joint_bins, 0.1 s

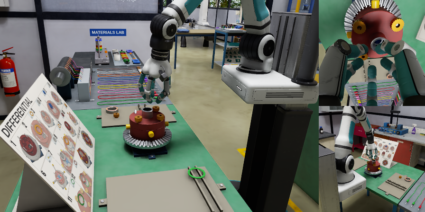R joints -27 17 114 -11 46 82, 510 195 192, 11 -10 -99, 67 -73 15, 34, tips 0 -25 146, 23 -8 147, 15 20 146, -14 21 146, -23 -8 146. Torso joints 693. Base. Camera 565 1079 513, -8 -92 -37, -100 8 2

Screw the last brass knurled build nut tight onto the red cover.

135 132 125 130 127 104 55 128 128 128 128 128 128 128 128 128 128 128 128 128 128 128 128 128 128 128
